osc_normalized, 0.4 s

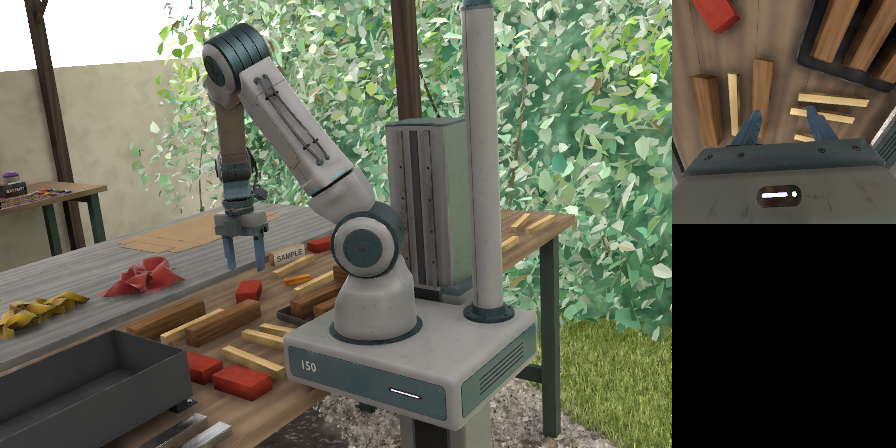R -30 -421 152, 1 0 -100, -27 96 0, 64. Base. Camera 952 686 585, -74 -63 -24, -63 77 -9

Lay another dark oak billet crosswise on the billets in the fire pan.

[0.324, -0.209, -0.018, 0.008, 0.002, -0.329, -0.17, 0.000, 0.000, 0.000]
